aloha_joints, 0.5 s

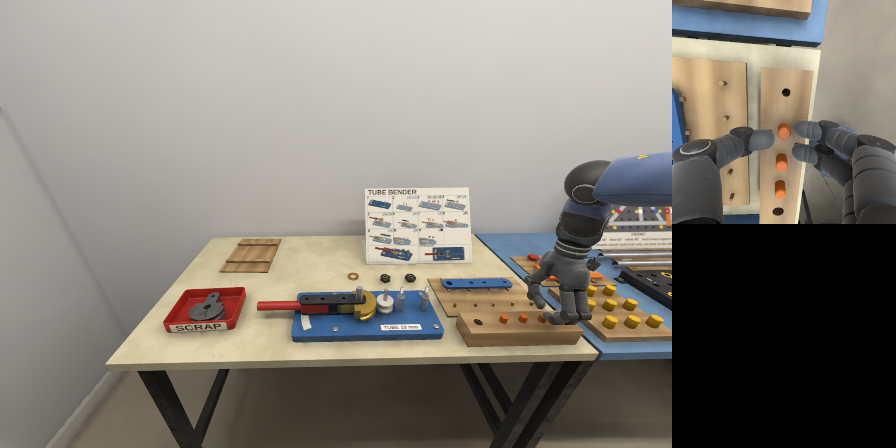R joints 126 44 -134 101 -71 23 -56, 759 -385 81, -6 -2 -100, -96 -28 6, 21, tips 0 -22 159, 15 21 160, -15 21 160. Torso joints 588. Base. Camera 145 18 585, 86 24 -44, 26 -97 -1
[2.197, 0.761, -2.340, 1.765, -1.241, 0.403, -0.973, 0.14, 0.000, -0.022, 0.159, 0.015, 0.021, 0.160, -0.015, 0.021, 0.160, 0.588, 0.000, 0.000, 0.000]

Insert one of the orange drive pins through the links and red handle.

[2.179, 0.761, -2.354, 1.771, -1.212, 0.383, -0.962, 0.14, 0.000, -0.023, 0.158, 0.015, 0.021, 0.160, -0.015, 0.021, 0.160, 0.589, 0.000, 0.000, 0.000]
